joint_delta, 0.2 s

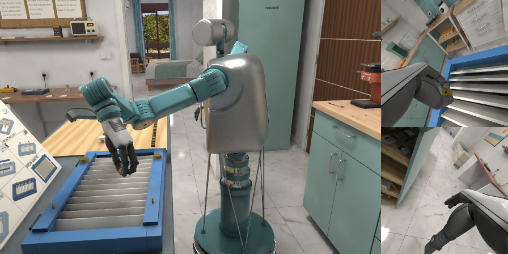R joints 27 111 -79 142 -10 -33 102, 261 -395 795, -8 0 -100, 100 0 -8, 96, tips 15 -12 123, 21 106 124, 4 106 125. L joints 76 29 63 82 -89 -99 44, 227 715 997, 0 0 -100, 89 -46 0, 18, tips 15 -31 124, 21 -63 125, 4 -65 125. Torso joints 248. Base. Camera -139 1286 1340, 27 -90 -33, -96 -28 -2

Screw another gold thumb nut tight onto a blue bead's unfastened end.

R500501500501500500500500 L496570531464486499542485t501486496i499512496m500505498
